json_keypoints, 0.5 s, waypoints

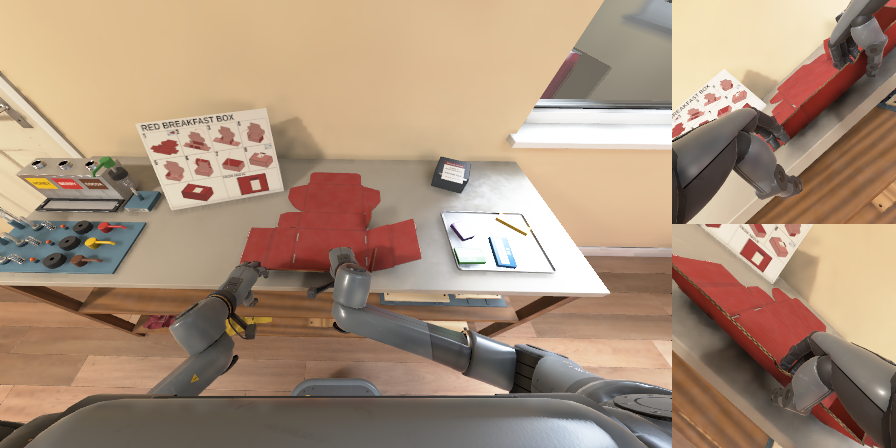R 451 -4 23, 10 1 -99, 99 12 10, 16, tips 17 28 124, 25 65 125, 6 58 125, -13 53 121. L 391 216 44, 24 -4 -97, -95 17 -25, 55, tips 17 -11 124, 27 -82 125, 6 -83 125, -16 -83 121. Base. Head 0 52. Camera 126 1 669, 62 0 -79, 0 -100 0
{"right": {"points": [438.5, -4.9, 142.7, 432.9, -6.2, 21.5, 468.6, -1.9, 25.2], "thumb": [16.8, 28.4, 123.6], "index": [25.1, 64.6, 124.8], "middle": [5.6, 57.6, 124.7], "ring": [-13.1, 53.4, 121.5]}, "left": {"points": [361.7, 220.6, 160.0, 355.4, 222.5, 34.5, 426.8, 209.7, 53.0], "thumb": [16.5, -10.9, 123.7], "index": [26.8, -82.1, 124.7], "middle": [5.6, -82.5, 124.5], "ring": [-15.8, -82.9, 120.8]}, "base": [0.0, 0.0, 0.000], "head": [-0.002, 0.907]}

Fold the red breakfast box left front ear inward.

{"right": {"points": [437.9, -5.0, 133.7, 440.1, -5.3, 13.3, 459.9, -2.9, 15.4], "thumb": [21.8, 68.1, 105.8], "index": [23.0, 41.2, 115.3], "middle": [5.6, 44.8, 118.6], "ring": [-13.1, 54.8, 121.4]}, "left": {"points": [429.3, 200.2, 173.4, 408.2, 205.4, 48.7, 485.9, 189.3, 60.7], "thumb": [16.6, -9.4, 123.7], "index": [26.8, -85.4, 124.7], "middle": [5.6, -85.1, 124.5], "ring": [-15.7, -84.4, 120.8]}}
